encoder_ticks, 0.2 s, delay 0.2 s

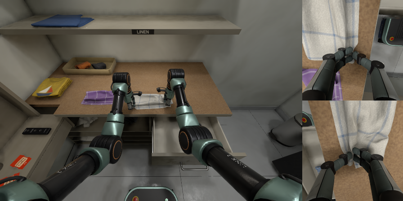R joints 44 -13 64 -5 -103 8, 634 -105 821, 7 9 -99, 100 -1 7, 0, tips 0 -9 146, 12 7 147, -12 7 148. L joints 37 -13 76 -6 -108 5, 603 124 820, 7 -9 -99, -100 -1 -7, 0, tips 0 8 145, 12 -7 148, -12 -6 145. Torso joints 642. Base. Head 0 48. Camera 133 0 1402, 67 0 -74, 0 -100 0
2544,1897,2775,1988,876,2137,0,0,-9,146,12,7,147,-12,7,148,2469,1905,2907,1981,816,2108,0,0,8,145,12,-7,148,-12,-6,145,642,0,0,2048,2048,2593

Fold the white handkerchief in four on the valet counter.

2544,1896,2778,1988,871,2137,0,0,18,131,12,-14,136,-12,-16,136,2469,1905,2909,1981,814,2108,0,0,-18,130,12,16,136,-12,11,136,642,0,0,2048,2048,2593
